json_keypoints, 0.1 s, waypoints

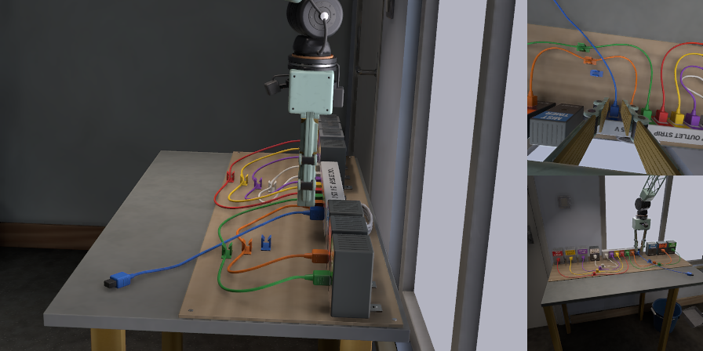R 841 282 901, 0 0 -100, 1 100 0, 31. Base. Camera 819 -1160 1330, -4 96 -27, 100 5 3
{"arm": {"points": [841.5, 281.2, 1020.7, 841.2, 256.1, 900.6, 841.7, 307.4, 900.8]}, "base": [0.0, 0.0, 0.000]}

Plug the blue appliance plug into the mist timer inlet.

{"arm": {"points": [816.1, 263.3, 1029.8, 810.9, 236.2, 909.8, 820.0, 290.5, 909.8]}, "base": [0.3, 0.0, -0.001]}
